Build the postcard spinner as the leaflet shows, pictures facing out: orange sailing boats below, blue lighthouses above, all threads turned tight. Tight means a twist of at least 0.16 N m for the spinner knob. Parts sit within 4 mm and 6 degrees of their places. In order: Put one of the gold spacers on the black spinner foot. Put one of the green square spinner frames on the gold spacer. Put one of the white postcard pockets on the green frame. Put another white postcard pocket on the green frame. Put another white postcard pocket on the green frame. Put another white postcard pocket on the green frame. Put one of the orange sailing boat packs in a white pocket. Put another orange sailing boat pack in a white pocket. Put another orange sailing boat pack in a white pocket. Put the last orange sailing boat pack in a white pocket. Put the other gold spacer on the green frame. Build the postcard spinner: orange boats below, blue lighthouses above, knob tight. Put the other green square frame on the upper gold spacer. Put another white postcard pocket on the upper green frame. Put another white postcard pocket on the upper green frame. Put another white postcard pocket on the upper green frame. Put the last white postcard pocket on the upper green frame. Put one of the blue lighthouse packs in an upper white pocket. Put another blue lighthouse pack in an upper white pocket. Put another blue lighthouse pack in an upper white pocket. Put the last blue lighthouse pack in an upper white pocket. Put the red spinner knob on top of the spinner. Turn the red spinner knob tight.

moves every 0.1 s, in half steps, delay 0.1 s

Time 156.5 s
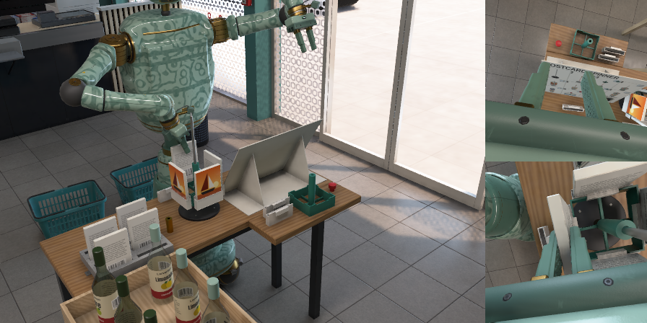C527 R442700659530593520560497420012e358630634 L560616697528588463420500440040e549600781

R500540500
R498534499
R498524499
R499512502
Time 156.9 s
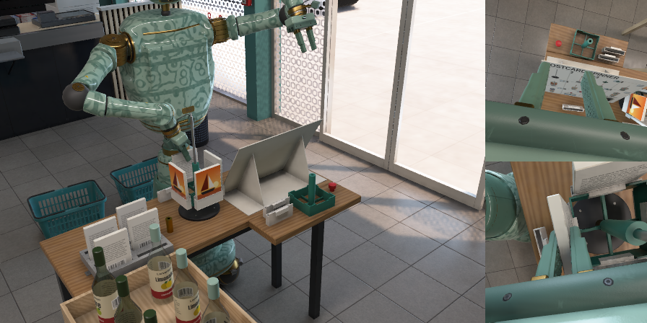C527 R442708658530593520560497420012e359634635 L560616697528588463420500440040e549600781

hold
hold
R500500500
hold
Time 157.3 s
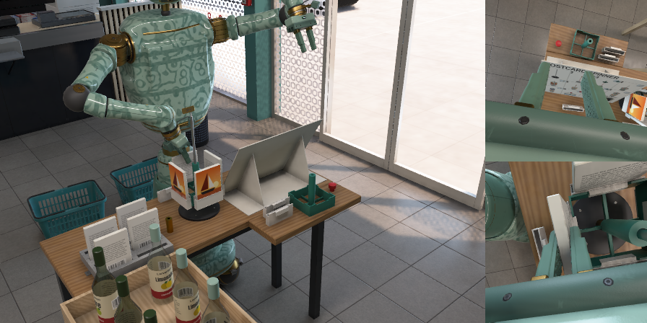C527 R442710658530593519560497420012e359635635 L560616697528588463420500440040e549600781

hold
R500500500500500500514
hold
hold
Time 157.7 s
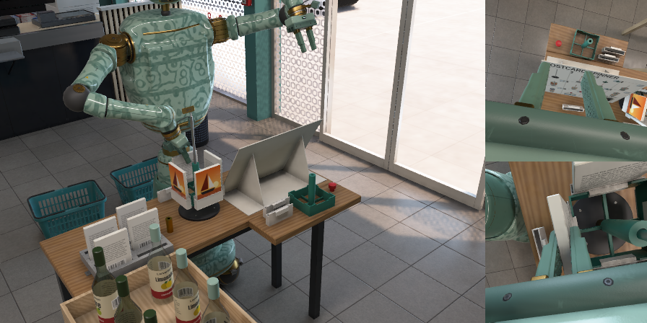C527 R442710658530593520560497420023e359634635 L560616697528588463420500440040e549600781

R499500502
R499496502
R499478502
R498454499500500500503e492472494
